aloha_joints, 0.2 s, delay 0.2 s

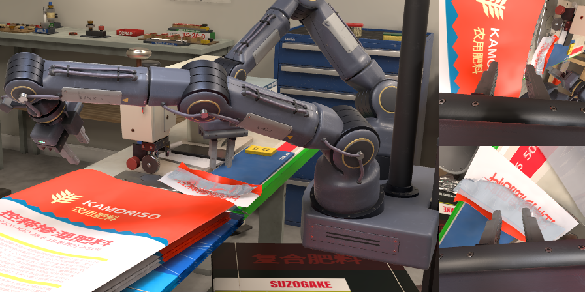R joints -33 49 18 95 -40 61 -60, 389 82 88, 9 -9 -99, 72 69 1, 30. L joints 38 56 25 20 0 115 -22, 545 450 198, 1 -67 -75, 0 -75 67, 40. Torso joints 429. Base. Camera -225 1556 586, 37 -89 -28, -92 -39 2
[0.665, 0.978, 0.432, 0.345, -0.003, 2.005, -0.386, 0.36, -0.574, 0.853, 0.319, 1.660, -0.704, 1.063, -1.053, 0.27, 0.429, 0.000, 0.000, 0.000]

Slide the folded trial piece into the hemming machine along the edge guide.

[0.665, 0.978, 0.432, 0.346, -0.003, 2.005, -0.386, 0.36, -0.611, 0.830, 0.240, 1.657, -0.577, 1.033, -0.662, 0.42, 0.429, 0.000, 0.000, 0.000]
